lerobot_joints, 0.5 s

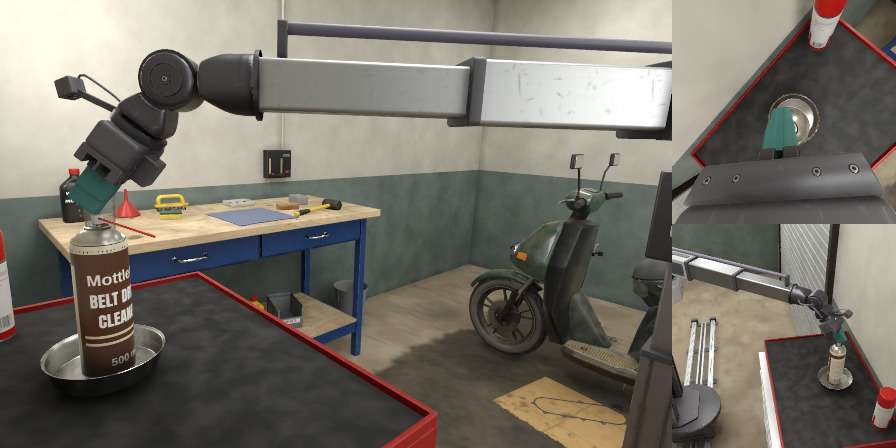R joints 38 234 234 0 -52 0, 822 -606 252, 49 -38 -78, -62 -79 0, 0. Torso joints 885. Camera 943 -9 339, -66 -72 -21, -74 67 3
{"j1.pos": 38.1, "j2.pos": 234.5, "j3.pos": 234.5, "j4.pos": -0.1, "j5.pos": -51.7, "j6.pos": 0.1, "grip.pos": 0, "t1.pos": 884.8}

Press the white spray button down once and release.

{"j1.pos": 38.1, "j2.pos": 236.3, "j3.pos": 236.3, "j4.pos": -0.1, "j5.pos": -53.2, "j6.pos": 0.1, "grip.pos": 1, "t1.pos": 884.1}
